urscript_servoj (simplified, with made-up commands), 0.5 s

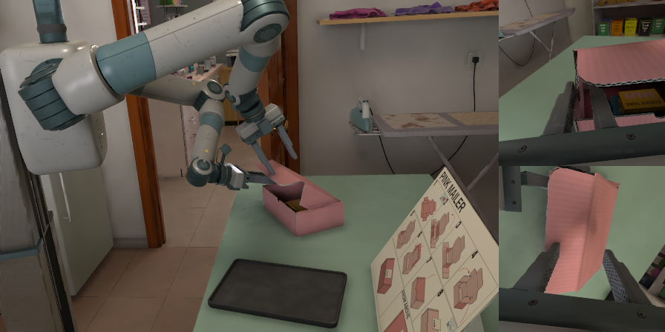R joints 112 14 -125 115 66 -57 15, 612 -22 192, 45 5 -89, 89 10 45, 70. L joints 74 17 -127 116 -7 -108 128, 626 97 97, 95 12 -27, 13 -99 2, 22. Torso joints 800. Base. Camera 228 -1166 610, 23 92 -33, 96 -26 -6
right: servoj([1.9519, 0.2384, -2.1893, 2.0141, 1.1534, -0.9982, 0.2550])
right: rq_move(116)
left: servoj([1.2960, 0.3001, -2.2231, 2.0286, -0.1156, -1.8845, 2.2396])
left: rq_move(210)
set_torso([0.800])
set_base([0.000, 0.000, 0.0000])

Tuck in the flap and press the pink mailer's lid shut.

right: servoj([1.9545, 0.2405, -2.1870, 2.0170, 1.1555, -0.9991, 0.2550])
left: servoj([1.2879, 0.3045, -2.2142, 2.0342, -0.1231, -1.8896, 2.2288])
